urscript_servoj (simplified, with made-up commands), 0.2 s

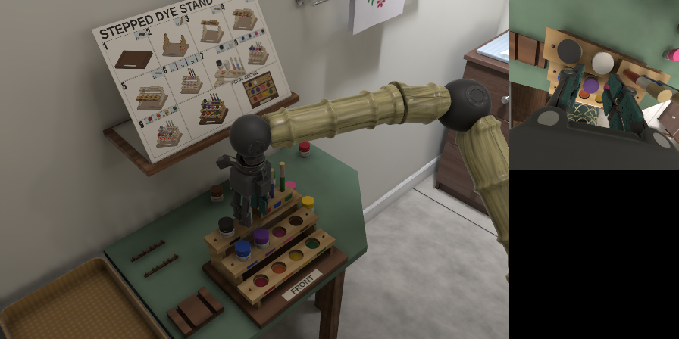R joints 137 32 60 91 -57 -89 -116, 759 -149 196, 8 -5 -100, -28 -96 3, 42. Torso joints 320. Base. Camera 315 522 976, 42 -65 -63, -86 -51 -4
servoj([2.3900, 0.5611, 1.0474, 1.5808, -1.0016, -1.5454, -2.0257])
rq_move(159)
set_torso([0.320])
set_base([0.000, 0.000, 0.0000])

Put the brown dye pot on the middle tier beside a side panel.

servoj([2.3877, 0.5332, 1.0341, 1.5370, -1.1075, -1.5133, -2.1041])
set_base([0.000, 0.000, -0.0004])
